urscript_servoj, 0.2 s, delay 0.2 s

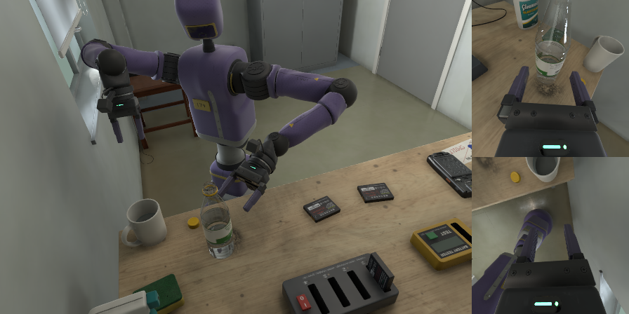R joints 126 28 -96 92 -71 81 -152, 396 -26 225, 25 19 -95, 61 -79 0, 43. L joints 78 95 -94 131 -8 -24 93, 397 263 119, 94 -20 -29, -20 -98 1, 68. Torso joints 362. Camera 828 558 648, -66 -43 -61, -48 87 -10
servoj([2.1959, 0.4805, -1.6808, 1.6119, -1.2367, 1.4063, -2.6568]) # right
rq_move(93) # right
servoj([1.3649, 1.6659, -1.6393, 2.2843, -0.1374, -0.4256, 1.6310]) # left
rq_move(0) # left
set_torso([0.362])

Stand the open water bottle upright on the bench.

servoj([2.1956, 0.4793, -1.6812, 1.6105, -1.2375, 1.4061, -2.6574]) # right
servoj([1.3632, 1.6983, -1.6363, 2.3087, -0.1352, -0.4157, 1.6279]) # left
